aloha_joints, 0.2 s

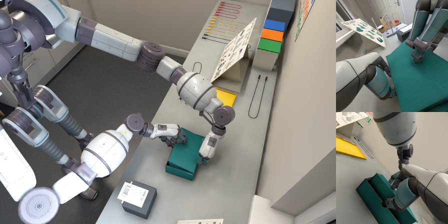R joints 71 28 -86 107 -3 -63 67, 699 95 880, 44 3 -90, 81 42 41, 20, tips 22 30 154, 22 87 154, 9 55 93. L joints 80 21 -70 45 105 -72 -73, 821 97 821, -14 -2 -99, -5 100 -1, 23, tips 21 -28 153, 22 -88 155, 9 -54 93. Torso joints 522. Base. Camera 890 -460 1878, -24 56 -79, 92 38 -1
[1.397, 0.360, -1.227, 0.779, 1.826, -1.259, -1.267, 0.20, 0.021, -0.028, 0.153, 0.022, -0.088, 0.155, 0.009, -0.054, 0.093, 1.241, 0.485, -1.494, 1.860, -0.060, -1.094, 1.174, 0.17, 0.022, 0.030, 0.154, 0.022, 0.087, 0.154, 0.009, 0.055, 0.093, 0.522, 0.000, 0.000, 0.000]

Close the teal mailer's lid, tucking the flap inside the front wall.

[1.396, 0.360, -1.228, 0.779, 1.826, -1.259, -1.267, 0.19, 0.023, -0.029, 0.153, 0.022, -0.088, 0.155, 0.009, -0.054, 0.093, 1.280, 0.478, -1.476, 1.833, 0.161, -1.103, 1.106, 0.06, 0.022, 0.036, 0.152, 0.022, 0.084, 0.154, 0.009, 0.054, 0.092, 0.522, 0.000, 0.000, 0.000]
